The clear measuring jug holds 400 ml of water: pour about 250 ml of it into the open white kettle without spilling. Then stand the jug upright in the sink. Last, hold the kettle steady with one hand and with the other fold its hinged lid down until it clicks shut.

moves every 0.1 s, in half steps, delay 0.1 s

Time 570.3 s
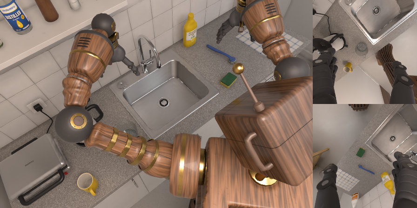C558 R574685448500600500401500516126t500425645i523574647m500574647r477574647e597651368 L448679404500600500599500484126t500576645i523426647m500426647r477426647e434632320

hold
R500494500e501496499 L500494500
R500480500e500482500 L500480500e500482500
R501464499e500466500 L501464499e500466500
R500452497e502474507 L500452497e503456500
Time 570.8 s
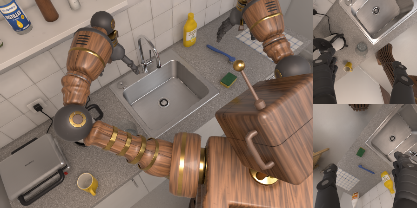C558 R574682448500600500401500516126t500425645i523574647m500574647r477574647e597649368 L448676404500600500599500484126t500576645i523426647m500426647r477426647e434630320

R500446497e502488513 L500446497e506452500
R500450500e500478508 L501450499e504452498
R501456501e500458500 L501456501e500456500
R500464500e498442493 L500464500e496462502
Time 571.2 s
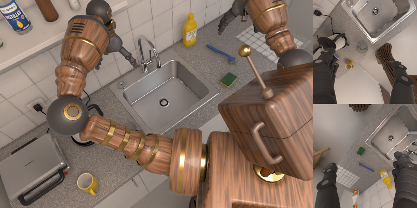C558 R574671448500600500401499516126t500425645i523574647m500574647r477574647e597644370 L448665404500600500599500484126t500576645i523426647m500426647r477426647e435619320

R499474499e497432486 L499474499e492472500
hold
hold
R500500500
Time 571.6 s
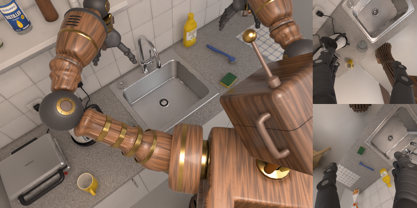C558 R574667447500600500401500516126t500425645i523574647m500574647r477574647e597632368 L447661404500600500599500484126t500576645i523426647m500426647r477426647e434613320

L501498501
hold
Lt500501500i500499500m500499500r500499500
Lt500506497i500494497m500494497r500494497
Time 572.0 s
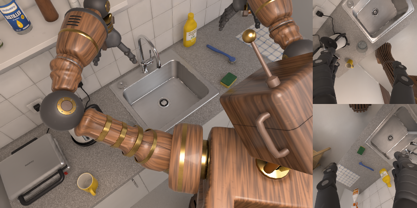C558 R574667448500600500401500516126t500425645i523574647m500574647r477574647e597633368 L448661404500600500599500484126t500576645i523426647m500426647r477426647e434613320

Lt500515490i500484491m500484491r500484491
Lt500523483i500477485m500477485r500477485
Lt500523482i500479486m500479486r500479486
Li500484488m500484488r500484488
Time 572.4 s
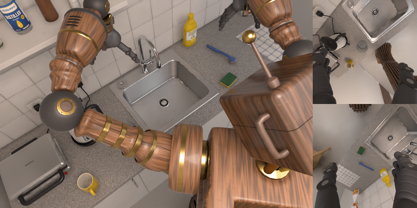C558 R574667448500600500401500516126t500425645i523574647m500574647r477574647e597633368 L447661404500600500599500484126t500590636i523409637m500409637r477409637e434613320

Lt500509492
Lt500504496i500496497m500496497r500496497
hold
hold
L501502499
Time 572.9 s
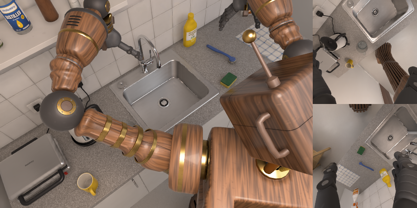C558 R574667448500600500401500516126t500425645i523574647m500574647r477574647e597633368 L448661404500600500599500484126t500602625i523398629m500398629r477398629e434613320

L504508498498498496500
L506516497497496492500
L507522495497494489500
L510530495495492487500
